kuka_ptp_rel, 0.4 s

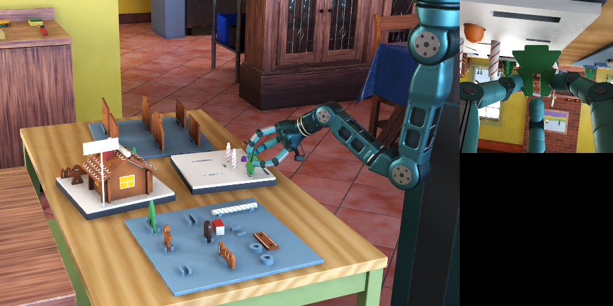R joints 80 -2 122 6 -65 -97, 267 -412 88, 80 -42 -44, 58 73 36, 29, tips 0 -25 153, 22 13 152, -15 8 150. Torso joints 602. Base. Camera 1558 826 783, -65 -67 -36, -72 69 2

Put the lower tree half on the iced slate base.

PTP_REL {A1 0.63, A2 -1.82, A3 -1.11, A4 1.54, A5 4.97, A6 -0.98}
GRIP(13.8)
